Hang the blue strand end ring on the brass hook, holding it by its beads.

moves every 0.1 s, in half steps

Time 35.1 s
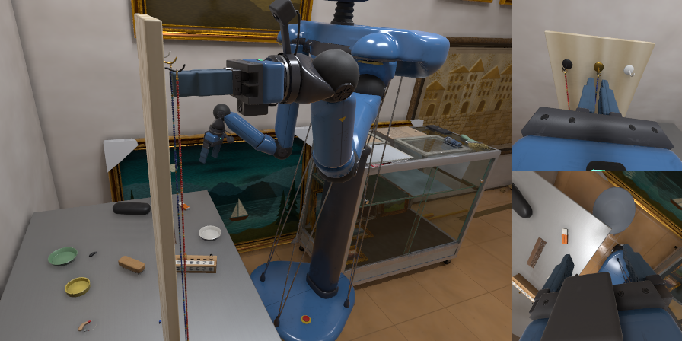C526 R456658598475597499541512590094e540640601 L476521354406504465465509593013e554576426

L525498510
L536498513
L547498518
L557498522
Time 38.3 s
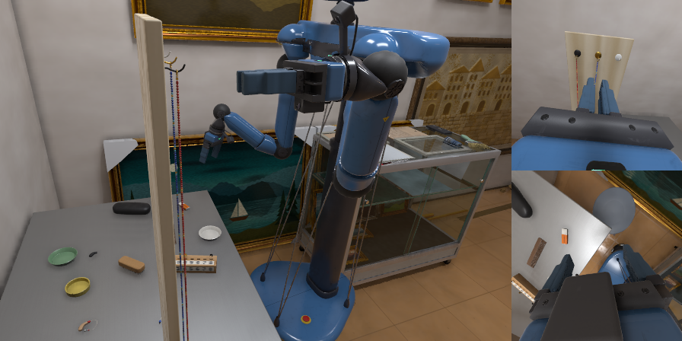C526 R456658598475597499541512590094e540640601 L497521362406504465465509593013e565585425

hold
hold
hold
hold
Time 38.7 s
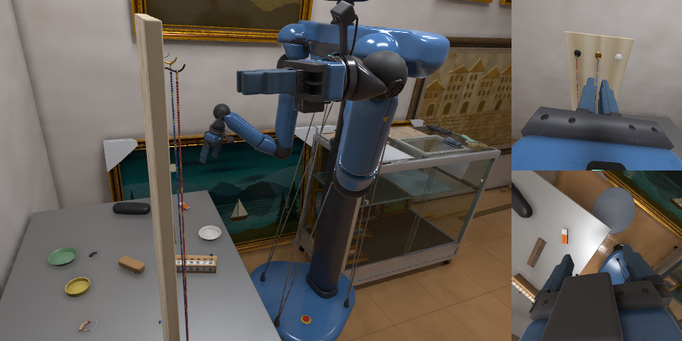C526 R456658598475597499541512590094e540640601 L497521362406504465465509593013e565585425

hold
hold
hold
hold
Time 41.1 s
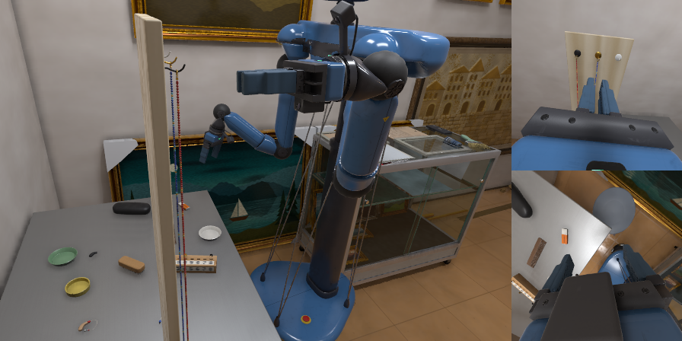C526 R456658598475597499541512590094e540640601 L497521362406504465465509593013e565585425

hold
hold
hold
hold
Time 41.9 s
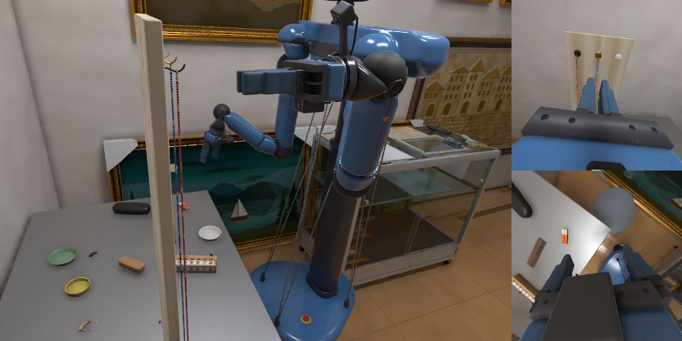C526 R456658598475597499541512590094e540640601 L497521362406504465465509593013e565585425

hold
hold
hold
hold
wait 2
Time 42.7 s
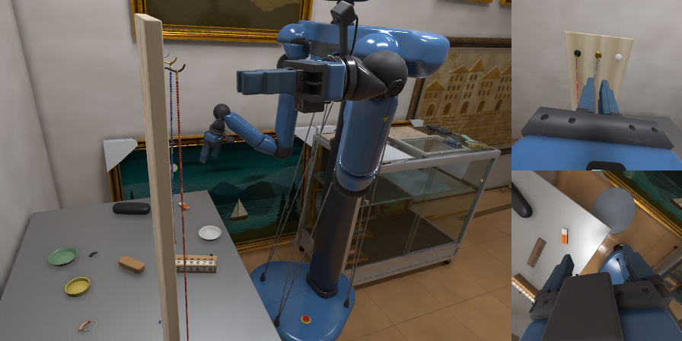C526 R456658598475597499541512590094e540640601 L497521362406504465465509593013e565585425

hold
hold
hold
hold
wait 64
done
